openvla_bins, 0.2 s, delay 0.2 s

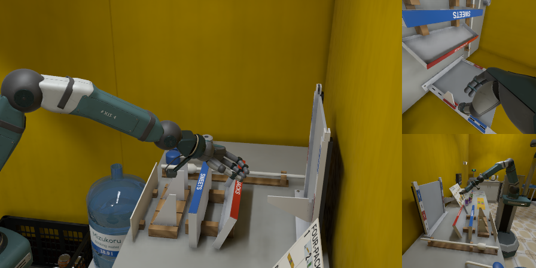R 107 112 1336, 79 60 -13, 34 -24 91, 26, tips 15 26 124, 21 68 125, 4 67 125. Base. Camera 965, 0 -89 -45

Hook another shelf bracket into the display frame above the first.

89 132 147 126 114 156 70 128 128 128 128 128 128 128 128 128 128 128 128
